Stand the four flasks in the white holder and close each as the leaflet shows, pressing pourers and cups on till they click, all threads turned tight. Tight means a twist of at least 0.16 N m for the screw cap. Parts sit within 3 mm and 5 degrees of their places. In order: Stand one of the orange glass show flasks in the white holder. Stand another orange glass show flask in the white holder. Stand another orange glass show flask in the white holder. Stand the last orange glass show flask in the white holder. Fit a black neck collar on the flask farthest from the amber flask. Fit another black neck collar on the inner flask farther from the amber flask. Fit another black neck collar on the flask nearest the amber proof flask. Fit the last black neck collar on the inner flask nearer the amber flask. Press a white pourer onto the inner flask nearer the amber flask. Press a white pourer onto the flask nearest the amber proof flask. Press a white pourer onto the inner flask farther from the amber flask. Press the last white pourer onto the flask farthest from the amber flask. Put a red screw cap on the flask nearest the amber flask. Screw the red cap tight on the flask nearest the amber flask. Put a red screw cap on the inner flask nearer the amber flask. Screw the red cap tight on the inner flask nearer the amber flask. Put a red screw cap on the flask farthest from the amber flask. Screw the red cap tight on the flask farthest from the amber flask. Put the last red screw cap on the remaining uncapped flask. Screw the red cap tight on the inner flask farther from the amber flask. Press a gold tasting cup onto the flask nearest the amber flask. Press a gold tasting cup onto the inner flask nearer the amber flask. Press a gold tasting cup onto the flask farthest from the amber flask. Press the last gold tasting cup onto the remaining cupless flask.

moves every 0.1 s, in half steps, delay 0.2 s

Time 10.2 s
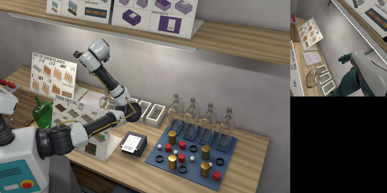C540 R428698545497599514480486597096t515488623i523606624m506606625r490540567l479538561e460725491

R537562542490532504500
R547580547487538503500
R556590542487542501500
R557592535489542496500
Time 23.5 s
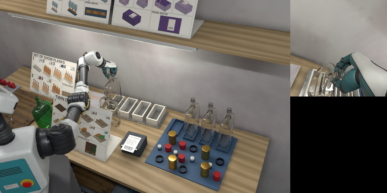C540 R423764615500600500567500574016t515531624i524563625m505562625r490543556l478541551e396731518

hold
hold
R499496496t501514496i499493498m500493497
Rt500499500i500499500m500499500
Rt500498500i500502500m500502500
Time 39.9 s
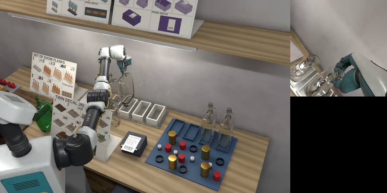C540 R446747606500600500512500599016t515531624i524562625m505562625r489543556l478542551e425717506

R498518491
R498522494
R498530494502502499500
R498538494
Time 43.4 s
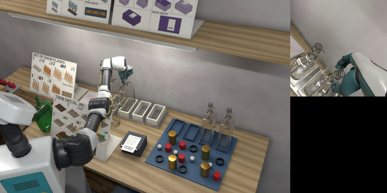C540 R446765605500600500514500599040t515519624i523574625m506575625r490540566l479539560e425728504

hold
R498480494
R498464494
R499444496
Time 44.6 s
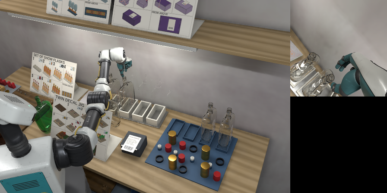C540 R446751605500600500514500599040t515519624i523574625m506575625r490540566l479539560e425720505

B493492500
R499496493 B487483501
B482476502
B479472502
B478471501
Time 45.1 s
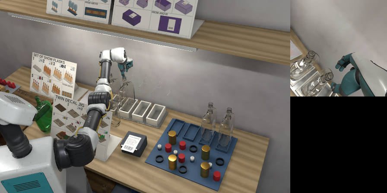C540 R450750603500600500514500599040t515519624i523574625m506575625r490540566l479539560e432720502

B479474501
B484480501
B490488501
hold
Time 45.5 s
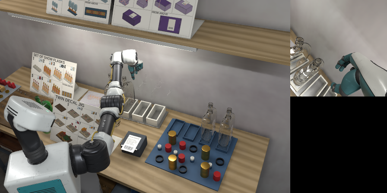C540 R464751597500600500513500599040t515519624i523574625m506575625r490540566l479539560e442720497

hold
hold
hold
hold
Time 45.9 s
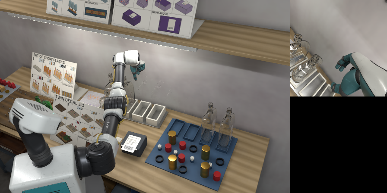C540 R465750595500600500513500599040t515519624i523574625m506575625r490540566l479539560e445720495

hold
hold
hold
hold
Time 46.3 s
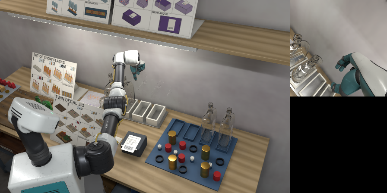C540 R465750595500600500513500599040t515519624i523574625m506575625r490540566l479539560e445720495

hold
hold
R519496486t500499500i500501500m500501500
R542496475
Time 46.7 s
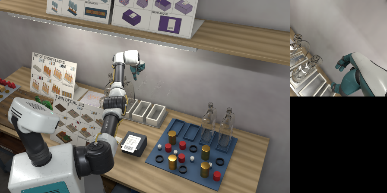C540 R465751596500600500513500599040t515519624i523574625m506575625r490540566l479539560e445720495

R571496460
R590496451
R602496444
R602496441
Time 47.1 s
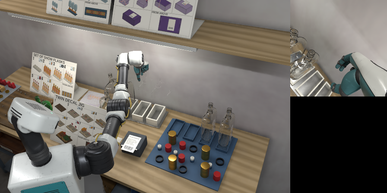C540 R473750592500600500513500599042t515519624i523575625m506575626r490540566l479539560e450725494

R602494438
R601494436
R602494435
R601496436
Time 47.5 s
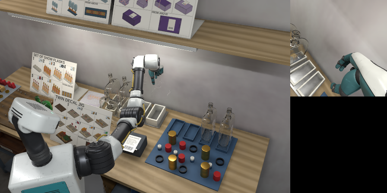C540 R494750581500600500513500599042t515518624i523575625m506575626r490540566l479539560e466733488

R601496434
R598496433
R598494433500502500500
R597494432
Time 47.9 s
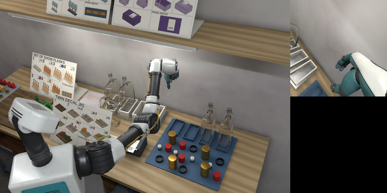C540 R515750569500600500513500599042t515518624i523575625m506575626r490540566l479539560e483735478

R597496429
R597496429500502500500
R594496429
R593496427500504500500
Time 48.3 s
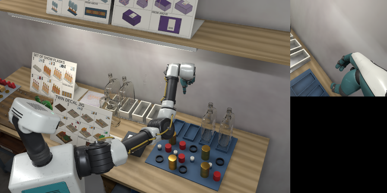C540 R535750556500600500514500599042t515518624i523575625m506575626r490540566l479539560e497732467

R589496426500504500500
R580496428500504500500
R559496443
R538496462500502500500
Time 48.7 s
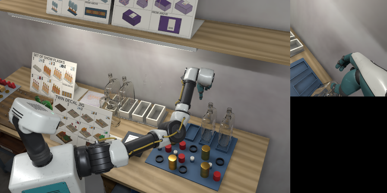C540 R555750542500600500516500599042t515518624i523575625m506575626r490540566l479539560e508726456

R516498478
R507498486
hold
hold
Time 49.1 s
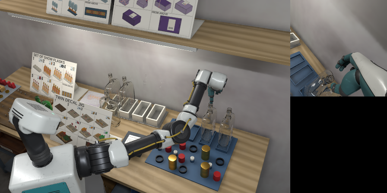C540 R565750534499600500517500599042t515518624i523575625m506575626r490540566l479539560e511722452

hold
hold
hold
R490498495
hold
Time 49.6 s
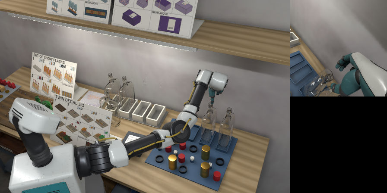C540 R566750533500600500517500598042t515518624i523575625m506575626r490540566l479539560e511722452

hold
hold
R493514495
R492532494
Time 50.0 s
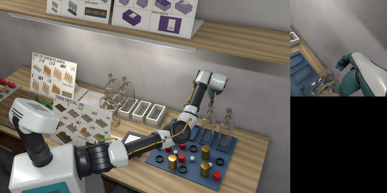C540 R565750533500600500517500599042t515518624i523575625m506575626r490540566l479539560e511722451

R492550494
R495556494
R495550494
R495536497
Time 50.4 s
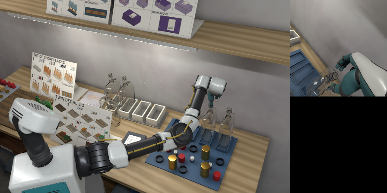C540 R565758533500600500517500599042t515518624i523575625m506575626r490540566l479539560e513723447

R495516497
hold
hold
hold
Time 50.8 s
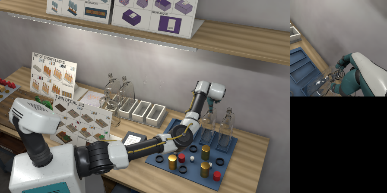C540 R565765533499600500517500599042t515518624i523575625m506575626r490540566l479539560e513725446

hold
hold
R495496494
hold
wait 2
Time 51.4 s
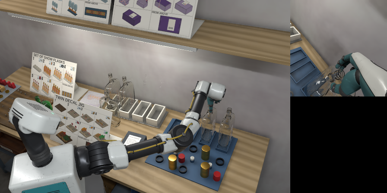C540 R565765533500600500517500599042t515518624i523575625m506575626r490540566l479539560e513725446

Rt500505500i500496500m500495500
hold
Rt500505500i500496500m500495500
Rt500504500i500496500m500494500
Rt500504500i500496500m500495500
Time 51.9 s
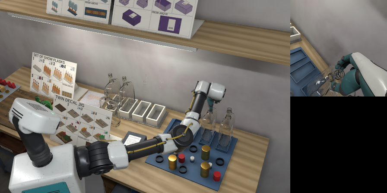C540 R565765533500600500517500599034t515523624i523572625m506571626r490540566l479539560e513724446

Rt500504500i500496500m500494500
Rt500504500i500496500m500494500
Rt500504500i500496500m500494500
Rt500505500i500496500m500500499
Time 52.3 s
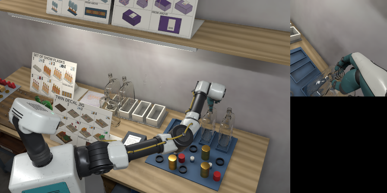C540 R565765533500600500517500599024t515527624i523567625m506565626r490540566l479539560e513724446

Rt500499500i500496500
Rt500505499i500499500m500495499
Rt501514496i499494498m499489497r500501498l500500498
Rt502521493i499491497m499487496r500500497
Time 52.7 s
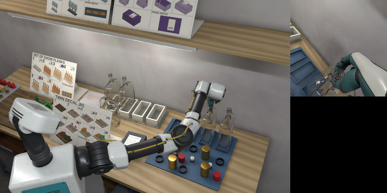C540 R565765533500600500517500599021t515528625i524564626m506565625r490540566l479539560e513724446

Rr500500497l501500497
Rt502520493i499491497m500488495r500500497
R495492494r500500497l501501498
R495488494r500500497l500500498
R495484497r500500497l500500498
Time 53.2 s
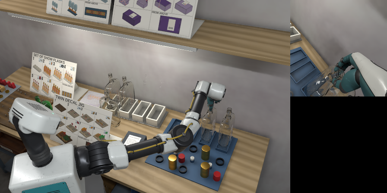C540 R565765533500600500517500599017t515531624i524563625m506562626r490540563l479539557e513724446

R489476499t502522492i498490496m499487494l500500498
R483466502t502525491i498488496m499486494r500501497l500501498
R478458506t503528489i498487496m499484493l500501498
R471450512r500501498l500501498
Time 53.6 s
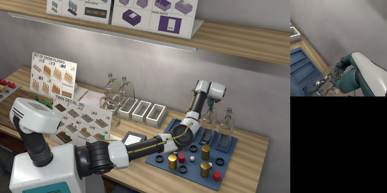C540 R565764534499600500517500599017t515531624i524563625m506562626r490540560l479540554e513724446

R459450520m500485493r500501498
R450452528500498500500l500501499
R439458537
R429462546500498500500r499502499
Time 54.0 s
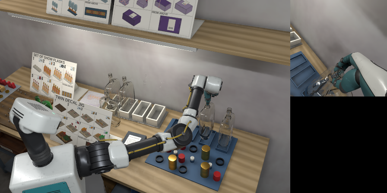C540 R560756537500600500517500598016t515531624i524563625m506561626r490541557l478541552e512725449

R420466551502498499500
R415472555502496499500
R411478556
R406482560500498500500
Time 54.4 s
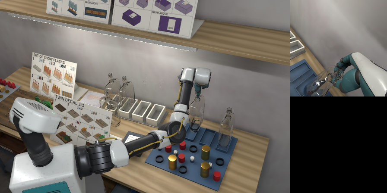C540 R547750547500600500516500599016t515531624i524563625m506562626r490543556l478542551e505729458

R404486560500498500500
R404486560
R402488558500498500500
R404488557
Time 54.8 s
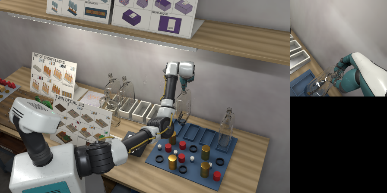C540 R527748561500600500514500599016t515531624i524563625m506562626r490543556l478542551e490733474

R402490555
R402490555
R401490554502498499500
R403490553
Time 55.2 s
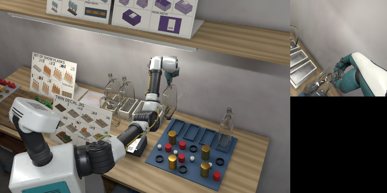C540 R508747573500600500513500599016t516531624i524563625m506562626r490543556l478542551e474732484

R403490550
R407490546
R415490539
R422490536
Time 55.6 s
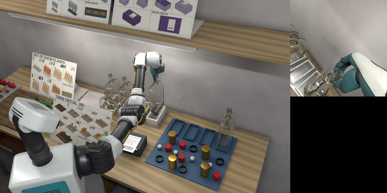C540 R491747583500600500512500599016t516531624i524563625m506562626r490543556l478542551e463729490

R434490528
R443490523500498500500
R455492515
R467490508
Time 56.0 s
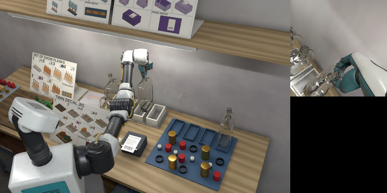C540 R476747592500600500512500599016t516531624i524563625m506562626r490543556l478542551e452722494

R477492501
R486490499t502528489i497487495
hold
hold
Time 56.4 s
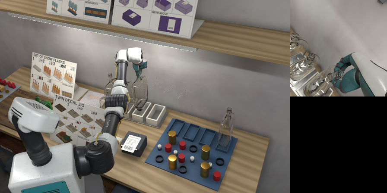C540 R469747595500600499512501599016t516531624i524563625m506562626r490543556l478542551e447717495

hold
hold
hold
hold
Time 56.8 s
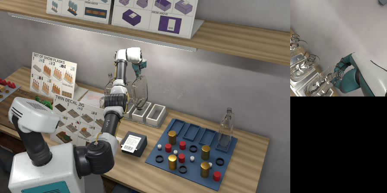C540 R468747595500600500512500599017t515530624i523563625m506561626r490543556l478542551e447717496

R499492493
hold
hold
R498500491
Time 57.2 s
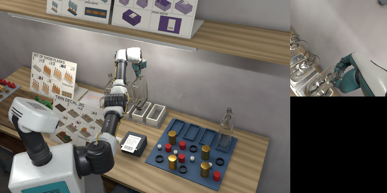C540 R468747595500600500512500599017t515530624i523563625m506561626r490543556l478542551e447717496

R498510491500498500500
R498520491500496500500
R499520493
R498528491
